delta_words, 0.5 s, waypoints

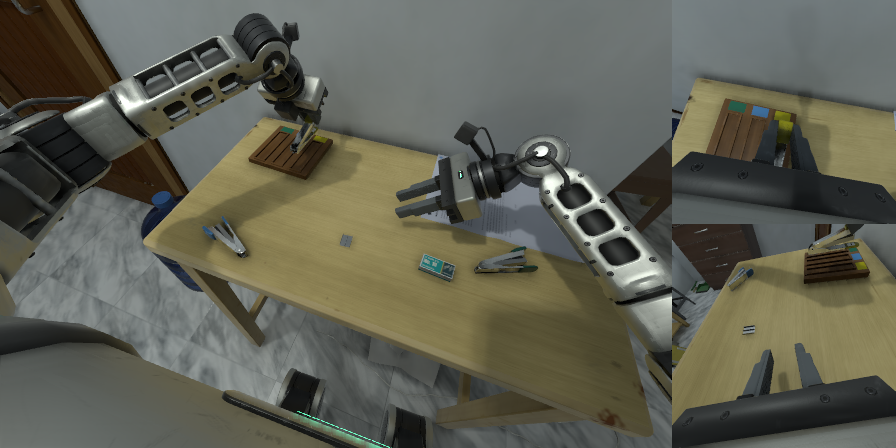R 124 377 339, -81 57 14, 17 0 99, 31. L -55 324 539, 23 82 53, 91 0 -40, 18. Base. Head 18 52. Camera 420, 0 79 61, 100 0 0

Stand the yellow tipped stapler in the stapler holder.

R right 0 tipaway 0 L right 1 down 29 tipaway 0 close 4 B500500500
